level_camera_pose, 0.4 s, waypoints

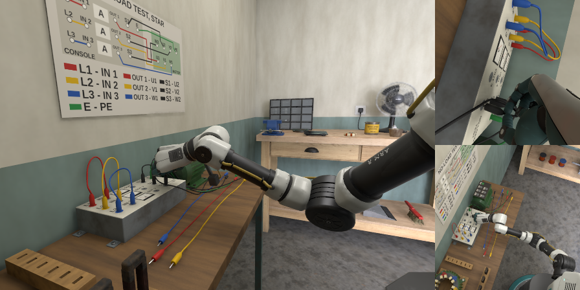R -175 201 674, -39 52 76, -89 0 -46, 0, tips 17 39 107, 20 52 109, 7 44 74, -10 40 66, -21 39 60. Base. Camera 306, 0 17 99, 100 2 0
R456550418461552576411500454000t500500500i500500500m500500500r500500500l500500500 B500500500

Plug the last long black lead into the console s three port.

R455557419461553575411500454001t503513491i502485489m500500495r500500496l500500497
